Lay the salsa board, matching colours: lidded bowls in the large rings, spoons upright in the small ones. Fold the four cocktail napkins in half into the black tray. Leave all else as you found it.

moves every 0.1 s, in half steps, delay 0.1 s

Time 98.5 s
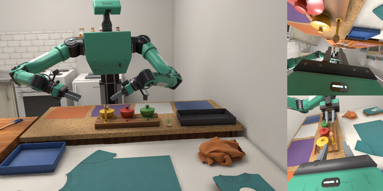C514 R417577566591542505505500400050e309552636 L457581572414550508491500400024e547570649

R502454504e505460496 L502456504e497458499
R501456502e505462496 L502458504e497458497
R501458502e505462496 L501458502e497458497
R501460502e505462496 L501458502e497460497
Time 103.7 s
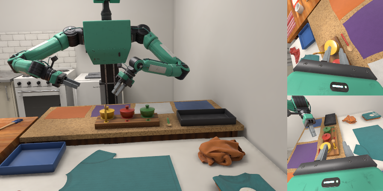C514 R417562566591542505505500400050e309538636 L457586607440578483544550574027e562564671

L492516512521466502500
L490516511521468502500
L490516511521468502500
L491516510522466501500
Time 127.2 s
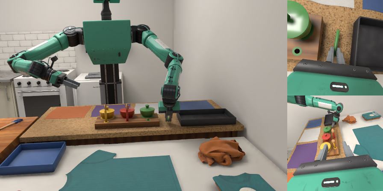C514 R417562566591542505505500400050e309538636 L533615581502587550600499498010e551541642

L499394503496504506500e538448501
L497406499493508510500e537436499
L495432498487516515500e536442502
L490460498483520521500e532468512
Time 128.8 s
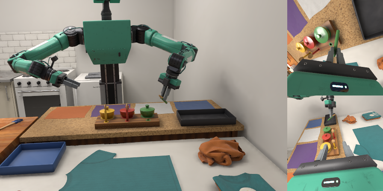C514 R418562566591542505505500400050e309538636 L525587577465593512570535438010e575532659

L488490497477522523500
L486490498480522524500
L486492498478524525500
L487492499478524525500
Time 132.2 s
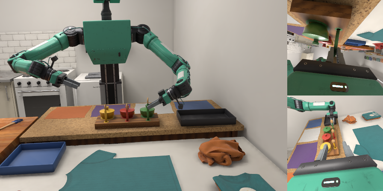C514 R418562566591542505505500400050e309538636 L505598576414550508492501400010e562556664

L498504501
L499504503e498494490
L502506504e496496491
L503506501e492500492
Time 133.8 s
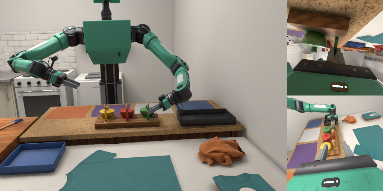C514 R417562566591542505505500400050e309537636 L505605576413549508492501400010e560558662

hold
hold
hold
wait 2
L502498504500500500514
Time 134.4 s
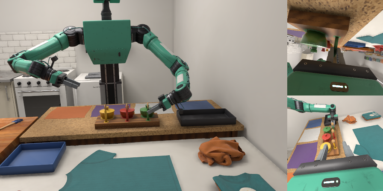C514 R418562566591542505505500400050e309537636 L505605576414550508492501400010e560558663

hold
hold
L499498503
hold
hold
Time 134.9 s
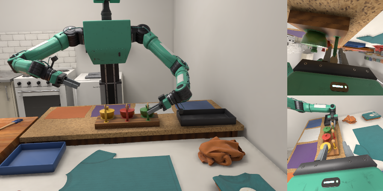C514 R418562566591542505505500400050e309537636 L505605576414550508492501400024e560558663

L503496501
R500500509499500503500 L522484499
R499504518499500507500 L546470500
R499506527499500512500 L569452507
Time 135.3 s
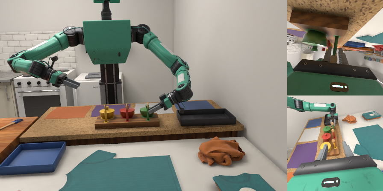C514 R417562567590544505505500400050e308537637 L509602575414550508492501400024e562556663

R497508532500500515500 L581438515
R495510533498500516500 L573434527505494498500
R497510532498500516500 L553440536511486495500e553470542
R496512535500500515500 L528460538518478492500
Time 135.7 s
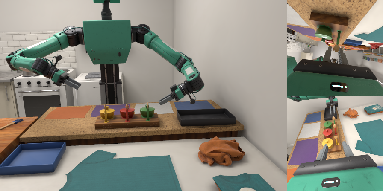C514 R417565573584554504505500400050e305533638 L524590580414551505497505400024e572550670

R495510533500500515500 L507478536522474490500
R495510533498500516500 L492490532524472490500
R496508530498500516500 L488492527524472490500
R496506521 L490496517515482494500
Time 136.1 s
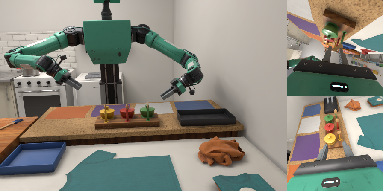C514 R416567580578563504505500400050e303530640 L524587586418558498517521404024e580547680

hold
L499500503
hold
R500498504 L500498504502498499526
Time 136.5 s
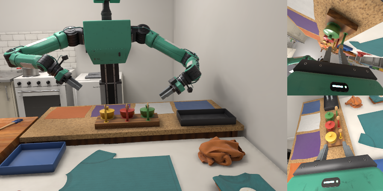C514 R416568580577564504505500400050e302530640 L523587587419559497520522405024e581547681

R498502516499500507500 L495496513511488495500
R497506528499500513500 L489496525518478492500
R495508533500500515500 L485496531524472490500
R495510533500500515500 L488498532525470487500
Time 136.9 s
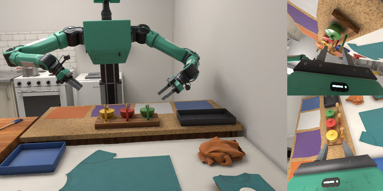C514 R415569585572569504505500400050e302528640 L522586590423564493534531411050e584544685

R495510533498500516500 L487496530523470488500
R495510533498500516500 L487496530524470490500
R495510533498500516500 L485496531524472490500
R495510533498500516500 L485496531526472489500
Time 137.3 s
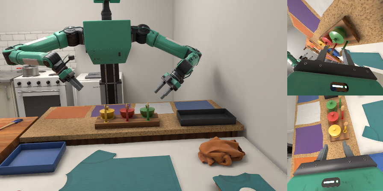C514 R414571591564577503505500400050e301526640 L519586596431572489555542428050e588540690

R495510533500500515500 L487496530526470489500e511478506
R495510533500500515500 L488496532524470490500e511476506
R495510533500500515500 L488498532523470488500
R493508534498500516500 L486498532523470488500
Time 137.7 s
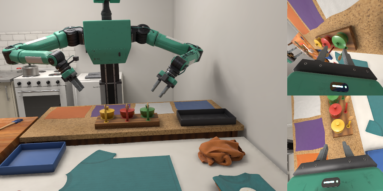C514 R414574598555584503505500400050e301525640 L516586602440579488572547450050e590535692

R493508534498500516500 L486498532524470490500
R495510533498500516500 L484498533525470491500
R496510535500498515500e508494488 L483498531524470490500
R496510535500500515500 L483498531522468490500
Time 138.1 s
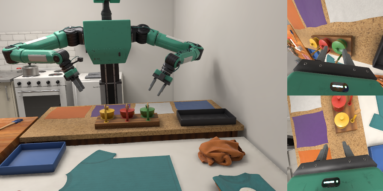C514 R412576604545589502505500400050e301524639 L513585609449586490585547475050e591533693

R495512537498500516500 L481500532522468490500
R498514540498500516500 L480502533521468493500
R498514540500500515500 L478502534521466493500
R499516542500500515500 L478504534518464492500
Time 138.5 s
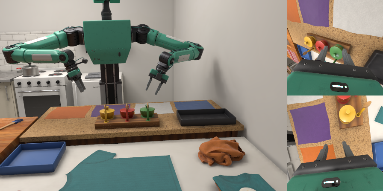C514 R412579612534594501505500400050e303524637 L509586615457590492590543503050e591533692

R499518542500500515500 L477506532518464492500
R501520541499500513500 L475506533516466493500
R503520540499500512500 L474506531515464494500
R503520540500500509500 L472508532515464494500
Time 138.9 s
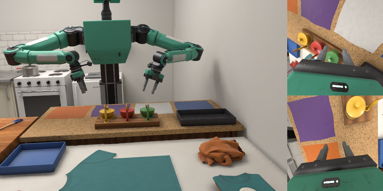C514 R412583620525597501505500400050e306527634 L504587622464593493588536531050e590535691

R504520540500500509500 L471512533513462494500
R504522540500500509500 L471512533511462495500
R506524539501500506500 L470512531511462495500
R506524539501500506500 L472512530511462495500
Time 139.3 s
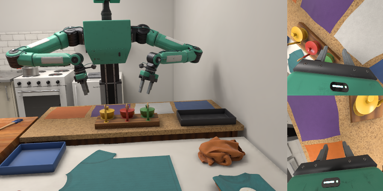C514 R413588628519598501505500400050e309531633 L498590628470595492577529557050e588538689

R506524539501500506500e519516489 L470512531510462493500
R508522538498498505500 L468512532510462493500
R507524536498500505500 L468512532510462493500
R508524538500500504500 L470512531509462496500e479526481
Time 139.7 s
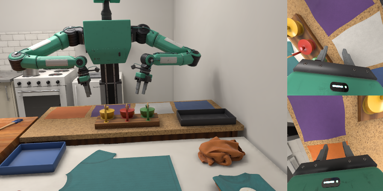C514 R415593636515599500505500400050e314535631 L492593634477597492559520578050e584544686

R506524539501500506500 L470512531509462496500
R508522538501500506500 L470512531510462493500
R507524536500500504500 L469512533510462493500
R509528535500500504500 L469512533511462495500
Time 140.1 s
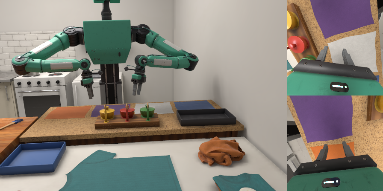C514 R417599643511599501505500400050e318541630 L486596640483598493536512593050e579551683

R507532532500500504500 L469514533511462495500
R509534526 L470514531510462493500
R510536517499500503500 L467522534510460493500
R512538512 L463534534509462496500
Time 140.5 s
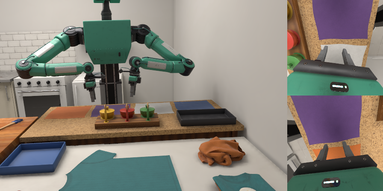C514 R419606648509600501505500400050e323547630 L479599647489599497509504600050e571560680

R510536509 L463554530507474497500e462542504
R510534509 L467566523504486498500e469536509
R509526505 L474562516502494499500e476530510
R506518504 L483546510e484522509
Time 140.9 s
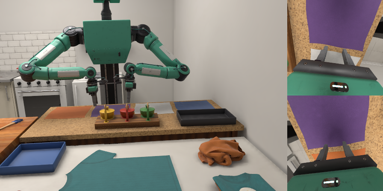C514 R421613650508600500505500400050e325551631 L473612652491600499495500600050e564568682

L490524507e491510504
R501502502
hold
hold
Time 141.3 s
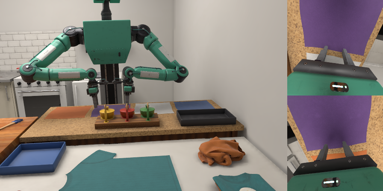C514 R421614650509600500505500400050e326552631 L471615652491600499495500600050e563570683

R495508504 L497508503
R493518503 L493516505499498498500
R491522504 L490522507
R493520505 L492522506
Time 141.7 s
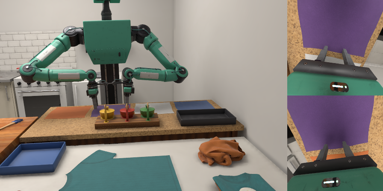C514 R420618650508600500505500400050e325553633 L470618653492600499494501600050e562571684

R497518503e498498501 L495518504
R499516503 L499514503e495510513
L501508502e494510511
hold
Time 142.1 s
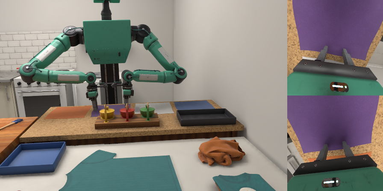C514 R420621650508600500505500400050e324553633 L470621653492600499494500600050e561573686

R501498502
L500498500
hold
hold
hold
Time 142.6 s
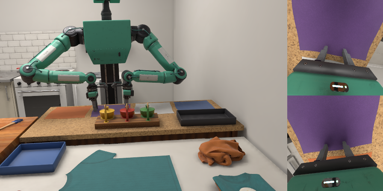C514 R420621650509600500505500400050e324553633 L470621653492600499494501600050e561573686

R501502502 L499502503
R501504502 L499504503
R501504502 L499504503
R499504503 L500504500
R499504503 L500504500
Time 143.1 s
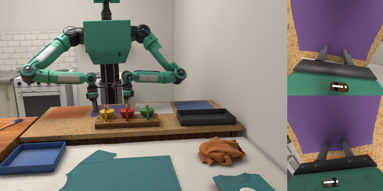C514 R420622650509600500505500400050e325553633 L470622653492600499494501600050e561573686

L499504503
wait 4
L499502503
hold
L499504503
hold
hold
R500504500500500500497 L499504503500500500497
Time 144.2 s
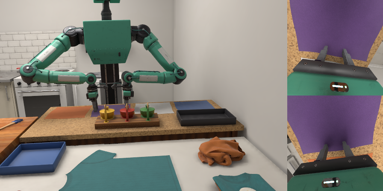C514 R420622650509600501505500400049e325553633 L470623653492600499495500600050e561574686

L499502503
R500504500499500498497 L500502500498500501497
L500504500
R500504500498500501497 L500504500500500500497
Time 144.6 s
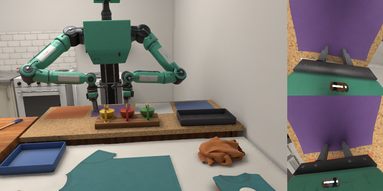C514 R420622650509600501505501400045e324553633 L470623654492600499495500600045e561574686

hold
R499502498498500501497 L499504498498500501497
R499504498
R499504498499500498497 L500504500498500501497
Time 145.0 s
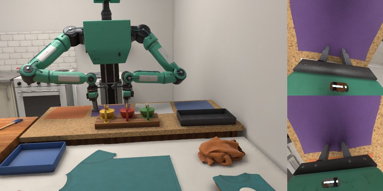C514 R420622651508600501505500400040e325553633 L469623654492600500495500600040e560574686

hold
R499504498498500501497 L499502498500498500497
R499504498498500501500
R499504498498500501497 L500504500498500501497
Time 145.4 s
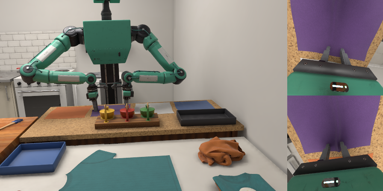C514 R420622650509600501505501400033e325553633 L469623653492600500494500600032e560574686

hold
R498504501499500498497 L501504502500500500497
hold
R499504498498500501497 L502504499497500499497
